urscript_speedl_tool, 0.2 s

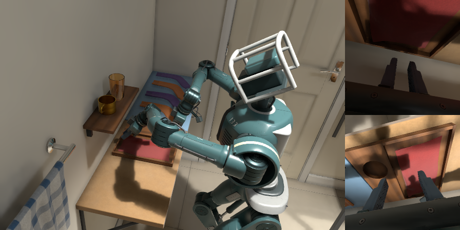R 70 872 1138, -34 94 7, -19 0 -98, 59. L -155 915 1121, -61 78 12, -19 0 -98, 22. Base. Camera 992, 5 57 82, 100 -8 0

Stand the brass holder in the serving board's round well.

speedl(in_tool([-0.056, 0.012, -0.202, -0.03, -0.08, -0.06]), a=5) # right
rq_move(52) # right
speedl(in_tool([-0.014, 0.222, -0.062, 0.01, 0.07, 0.03]), a=5) # left
rq_move(140) # left
set_base([0.000, 0.000, 0.00])
